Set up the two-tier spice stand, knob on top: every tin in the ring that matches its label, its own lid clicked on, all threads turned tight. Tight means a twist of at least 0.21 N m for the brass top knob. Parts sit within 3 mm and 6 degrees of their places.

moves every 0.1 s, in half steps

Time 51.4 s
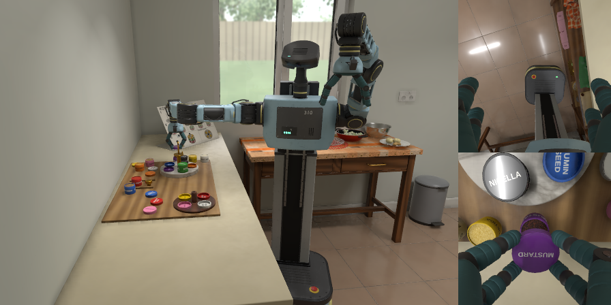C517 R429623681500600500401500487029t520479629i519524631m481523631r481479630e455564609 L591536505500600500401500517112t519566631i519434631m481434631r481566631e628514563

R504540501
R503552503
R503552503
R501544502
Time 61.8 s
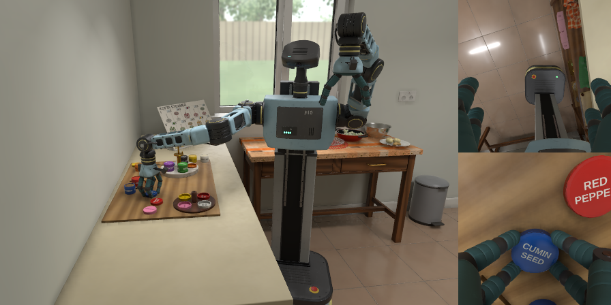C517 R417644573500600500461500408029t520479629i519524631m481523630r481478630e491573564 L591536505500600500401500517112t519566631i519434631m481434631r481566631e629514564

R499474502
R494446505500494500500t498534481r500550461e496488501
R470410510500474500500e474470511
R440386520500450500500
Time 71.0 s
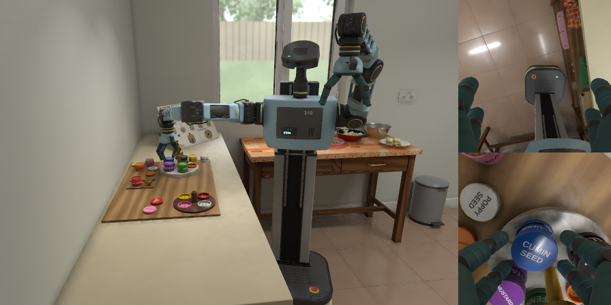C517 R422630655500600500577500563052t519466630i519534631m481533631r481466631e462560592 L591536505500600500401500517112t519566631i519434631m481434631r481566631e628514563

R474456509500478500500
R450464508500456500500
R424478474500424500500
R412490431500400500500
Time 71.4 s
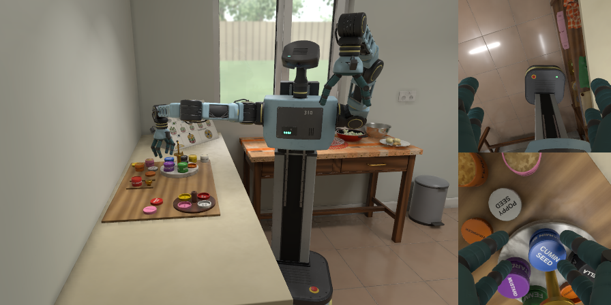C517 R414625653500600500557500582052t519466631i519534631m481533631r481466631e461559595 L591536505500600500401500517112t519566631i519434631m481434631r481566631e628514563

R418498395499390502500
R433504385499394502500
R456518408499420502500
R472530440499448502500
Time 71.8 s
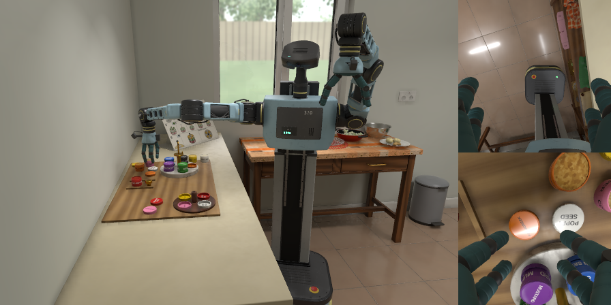C517 R403627637501600500506500600052t519466631i519534631m481533631r481466631e463558592 L591536505500600500401500517112t519566631i519434631m481434631r481566631e628514563

R486528471499472502500
R493516490
hold
hold
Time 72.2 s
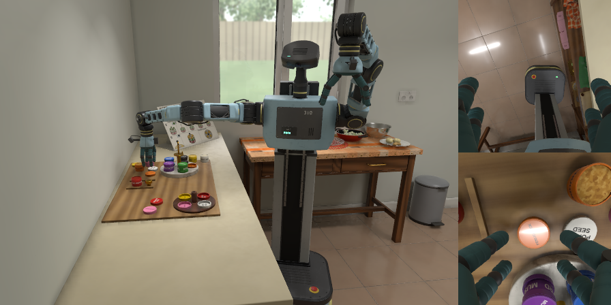C517 R401630634500600500498500600052t519466631i519534631m481533631r481466631e463559591 L591536505500600500401500517112t519566631i519434631m481434631r481566631e628514563

hold
hold
R502512501
R502528501
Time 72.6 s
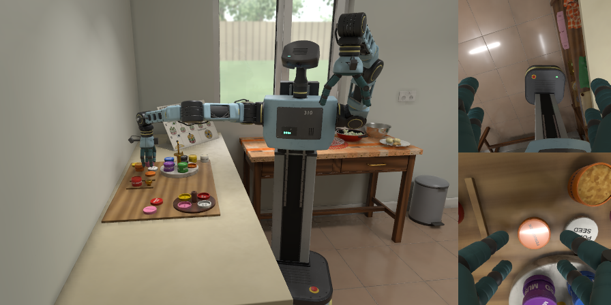C517 R401631634500600500498500600052t519466631i519534631m481533631r481466631e463559591 L591536505500600500401500517112t519566631i519434631m481434631r481566631e628514563

R502550501e492526506
R502564501e494534505
R502564501e494530507
R504554501
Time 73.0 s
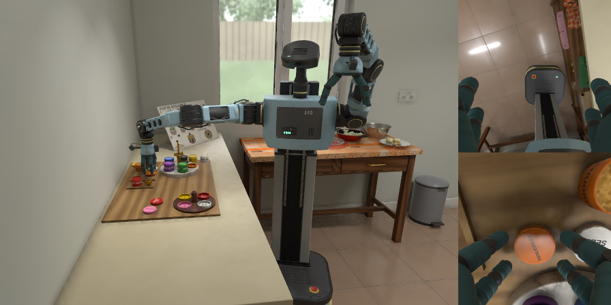C517 R401640634500600500498500600052t519466631i519534631m481533631r481466631e462564592 L591536505500600500401500517112t519566631i519434631m481434631r481566631e629514563

R503532503
hold
hold
R502500501
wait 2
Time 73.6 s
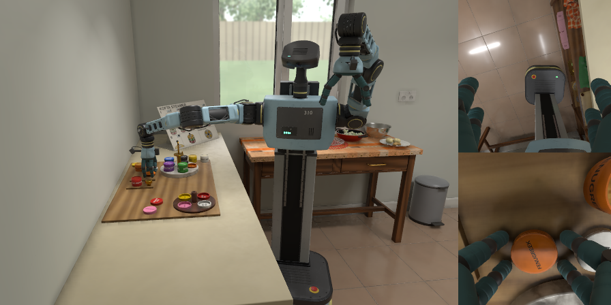C517 R401644634500600500498500600052t519466631i519534631m481533631r481466631e461565593 L591536505500600500401500517112t519566631i519434631m481434631r481566631e628514563

Rm500500499
Rt500506501i500494501m500494500r500506500
Rt500512501i500488501m500488500r500512500
Rt500512500i500488500m500488500r500512500
Rt500512500i500487500m500488500r500512500
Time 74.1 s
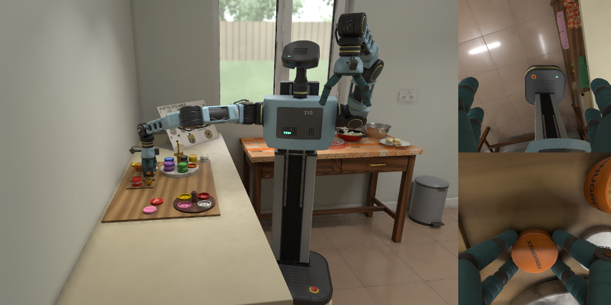C517 R401643634500600500498500600034t519476631i519526632m481526632r481474632e461565593 L591536505500600500401500517112t519566631i519434631m481434631r481566631e628514563

Rt500507498i500489497m500488497r500511497
Rt500522490i500467484m500464483r500534484
Rt500535480i500450465m500449463r500550465
Rt499538477i500448458m500446456r500553458
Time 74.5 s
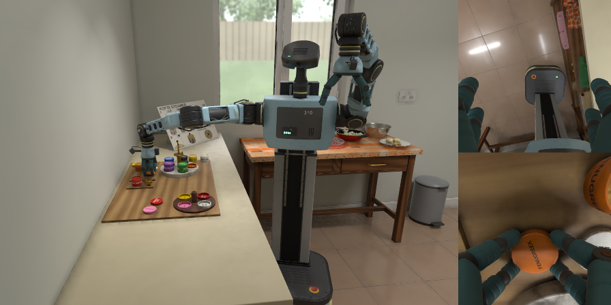C517 R401644634500600500498500600028t520479630i519523631m481524631r481477631e461565593 L591536505500600500401500517112t519566631i519434631m481434631r481566631e628514563

R502496501t499536478i500448458
R502482501t498535479
R499462504500504500500t498531483i500452466m500452466r500547467
R492428514500516500500t498526488i500458474m500457474r500542475
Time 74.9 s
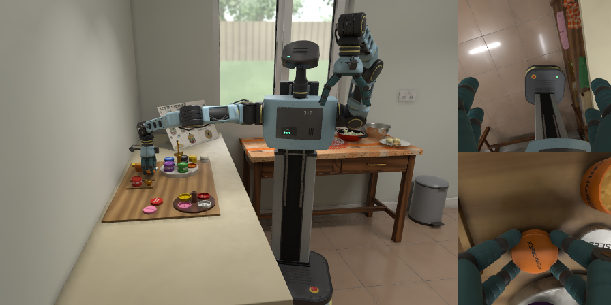C517 R401640634500600500499500600028t520479630i519523631m481524631r481477631e462564592 L591536505500600500401500517112t519566631i519434631m481434631r481566631e628514563

R478402525500530500500t498525488i500459475m500458475r500541476
R458396544498556499500t499527487i500457472m500455471r500543473
R440408562498578499500t499531484i500453467m500451466r500547468
R431438574500590500500t499534481i500450461m500448460r500550462
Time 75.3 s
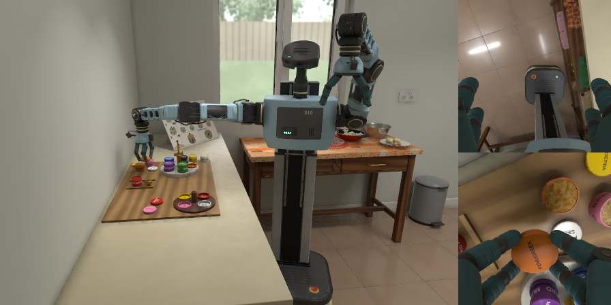C517 R394625641500600500530500595028t520479630i519523631m481523631r481477631e459561599 L591536505500600500401500517112t519566631i519434631m481434631r481566631e628514563

R429466573500592500500t498535479i500448458m500447457r500552459
R443486561499576502500
R462494545499556502500
R480498525499532502500
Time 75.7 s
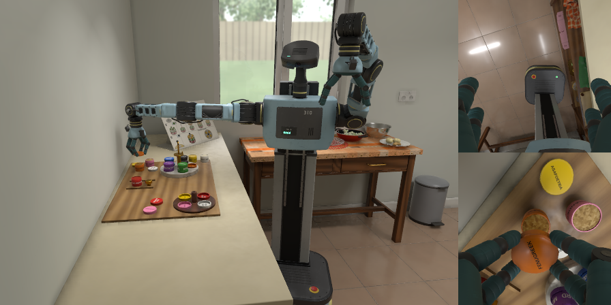C517 R385622650501600500565500576028t520479629i519523631m481523631r481477631e454563617 L591536505500600500401500517112t519566631i519434631m481434631r481566631e628514563

R492498512
Rt499531484i501453466m501451465r501547467
Rt499526489i501458475m501457474r501542475
Rt499525489i501459475m501458474r501541476
Ri501459475m501457474r501541476
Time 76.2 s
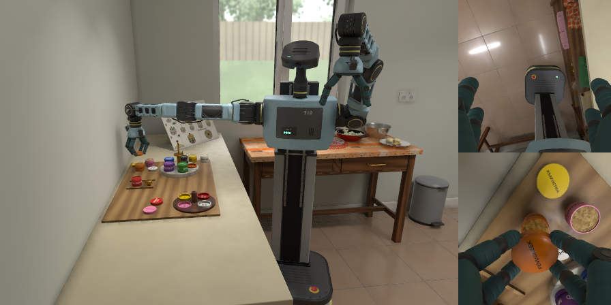C517 R384622651500600500568500573028t520479630i519523631m481524631r481477631e453564620 L591536505500600500401500517112t519566631i519434631m481434631r481566631e628514563

R503504503
R504514501
R504530501
R503548503
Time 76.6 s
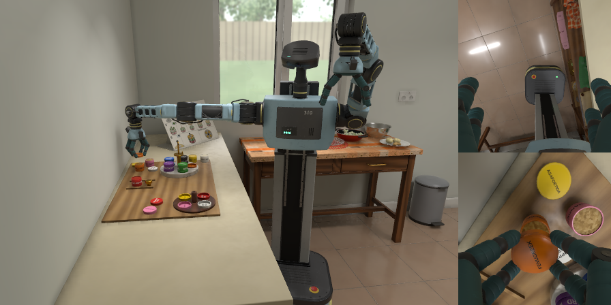C517 R384625651500600500568500573028t520479630i519523631m481524631r481477631e453564620 L591536505500600500401500517112t519566631i519434631m481434631r481566631e628514563

R501554502
R502548501t498529486i501455470m501453468r501545470
R502536501t498532483i501451464m501450462r501549464
R504526501t498535480i501448458m501447456r501552459
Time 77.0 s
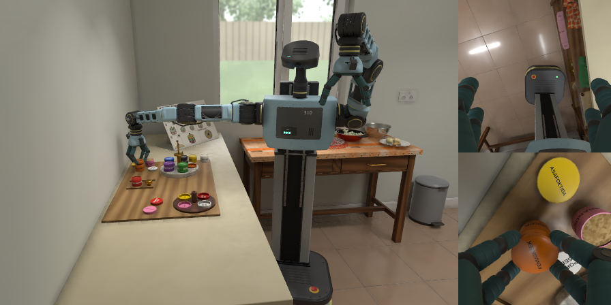C517 R384633651500600500568500573028t520479630i519523631m481523631r481477631e453567621 L591536505500600500401500517112t519566631i519434631m481434631r481566631e628514563

R504520501i501449458m501447456r501551459
R504516501i501449458m501447456r501551459
R501518502i501449458m501448457r501551459
R501522502t499531484i501453466m501452464r501547466
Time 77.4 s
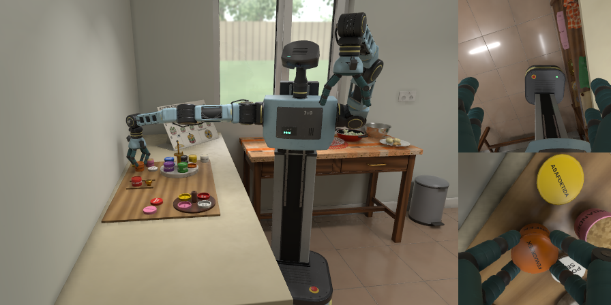C517 R384637651500600500568500573028t519479630i519523631m481523631r481477631e453568622 L591536505500600500401500517112t519566631i519434631m481434631r481566631e628514563

R500526500t499526489i501458475m501457473r501542475
R499530502t499527488i501457473m501456472r501543473
R498530501t498530485i501453468m501452466r501547468
R496530501t498535480i500450462m500450462r500551462
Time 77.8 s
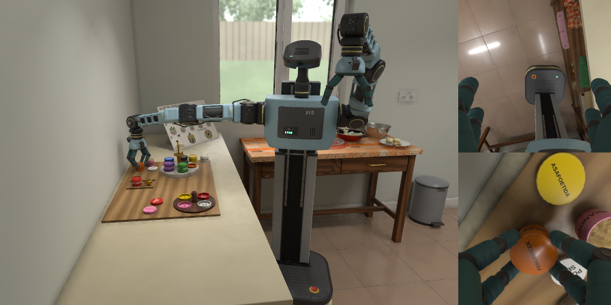C517 R384637651500600500568500574028t520478630i519522630m481522630r481476631e453569625 L592536505500600500401500517112t519566631i519434631m481434631r481566631e628514563

Rt498537478i500449459m500449459r500552459
hold
hold
hold
R499512502
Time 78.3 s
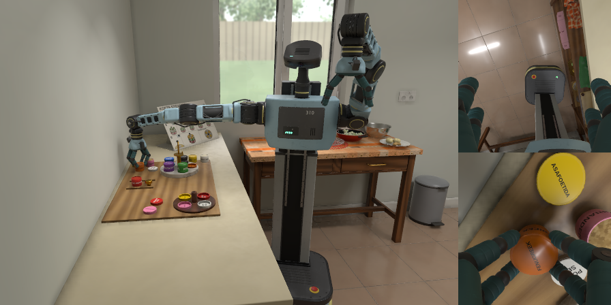C517 R384638651500600500568500574027t520478629i519522630m481522630r481476630e453570626 L592536505500600500401500517112t519566631i519434631m481434631r481566631e628514563

R501494502
R501472502
R504448501500502500500
R510408501501508502500
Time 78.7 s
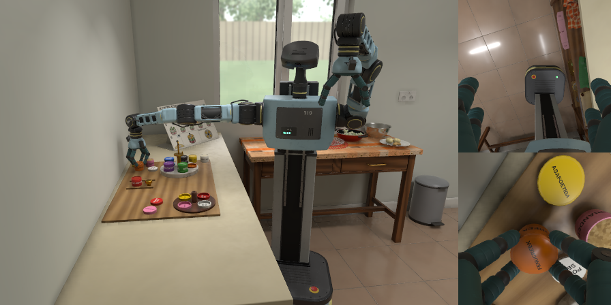C517 R383635651501600500568500573027t520478629i519522631m481522630r481476630e453568622 L590536505501600500401501517112t519566631i519434631m481434631r481566631e628514563

R520374502501520502500
R535354502499546502500
R548348501500574500500
R560350501500598500500e514458444
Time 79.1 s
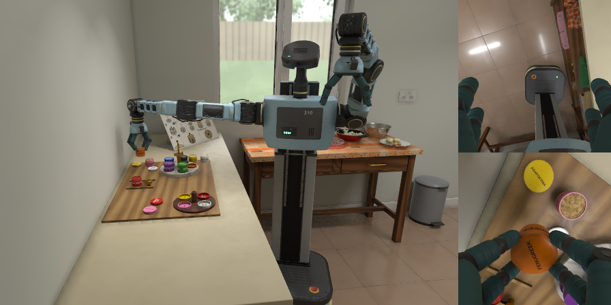C517 R388614651499600500582501558027t520478629i519522631m481522630r481476630e455560614 L591536505500600500401500517112t519566631i519434631m481434631r481566631e628514563

R570358502500616500500e519464443
R577386501498626499500
R581422501498630499500e521470448
R581456501498630499500e524476446
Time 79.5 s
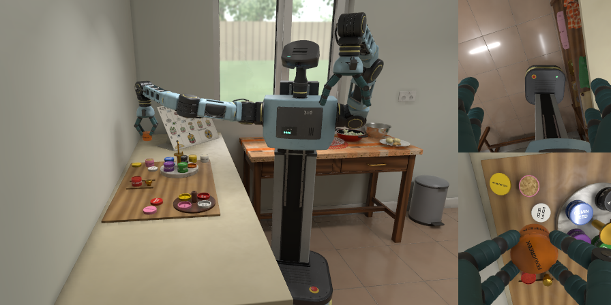C517 R399595652499600500600501495027t520478629i519522631m481522630r481476630e458555604 L591536505500600500401500517112t519566631i519434631m481434631r481566631e629514563

R581480501499630498500
R579492500499626498500e525484451
R573498500499618498500e525484455
R558498500499594498500
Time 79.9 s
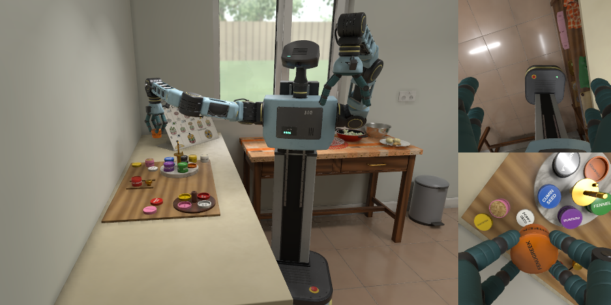C517 R411593651499600500573501432027t520478629i519522631m481522630r481476630e462552596 L591536505500600500401500517112t519566631i519434631m481434631r481566631e628514563

R543498502499568498500
R527498501499540498500
hold
hold
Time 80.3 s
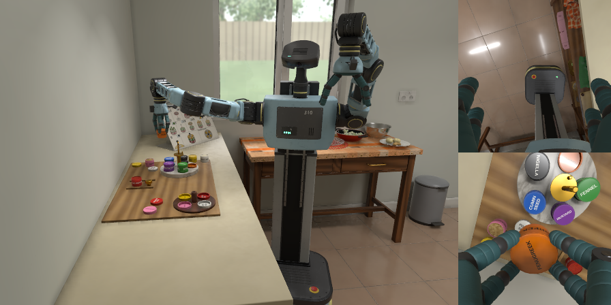C517 R416592651499600500549500413027t520478629i519522631m481522630r481476630e463551593 L591536505500600500401500517112t519566631i519434631m481434631r481566631e629514563

hold
hold
hold
B500501500
B500502500
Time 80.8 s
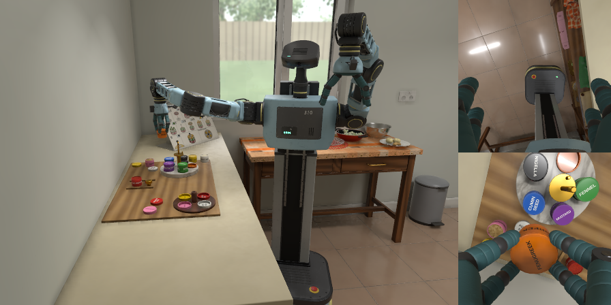C517 R416593651500600500549500413027t520478629i519522631m481522630r481476630e464551593 L591536505500600500401500517112t519566631i519434631m481434631r481566631e629514563

B500504500
B499506500
B499507500
B499508500
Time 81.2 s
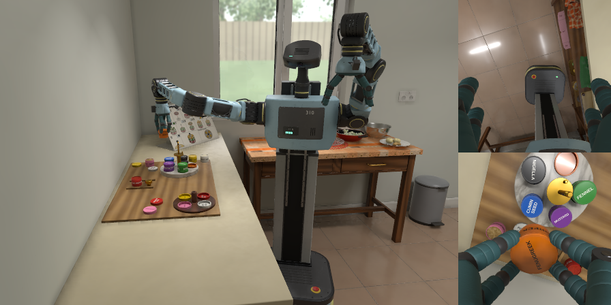C517 R419593651500600500549500413027t520478629i519522631m481522630r481476630e466551593 L593536505500600500401500517112t519566631i519434631m481434631r481566631e631514563

B499509500
B499509500
B499510500
B499510501
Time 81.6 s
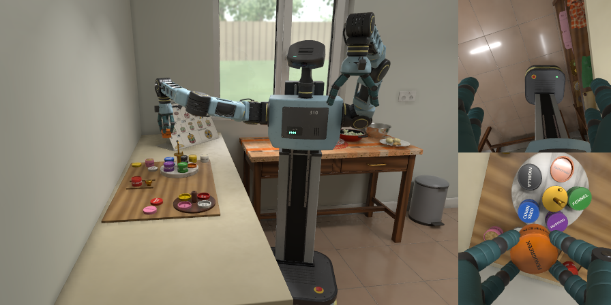C517 R423593651500600500549500413027t520478629i519522631m481522630r481476630e470551593 L597536505500600500401500517112t519566631i519434631m481434631r481566631e635514563

B499510501
B499509500
B499509500
B499508500
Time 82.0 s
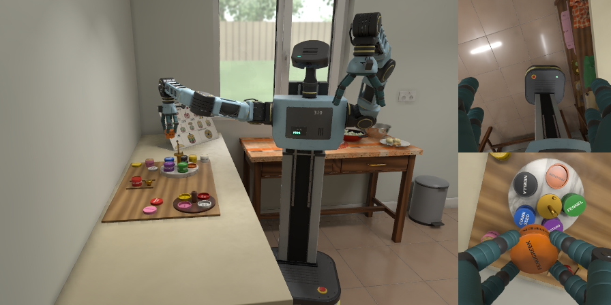C517 R427592650500600500549500413027t520478629i519522631m481522630r481476630e474551592 L602536504500600500401500517112t519566631i519434631m481434631r481566631e639514563

B499507500
B499505500
B499504500
hold
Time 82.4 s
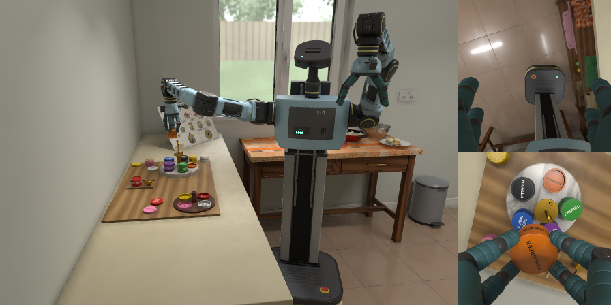C517 R429592650500600500549500413027t520478629i519522631m481522630r481476630e477551592 L604536504500600500401500517112t519566631i519434631m481434631r481566631e642514563

hold
B500501500
B500503500
B500505500
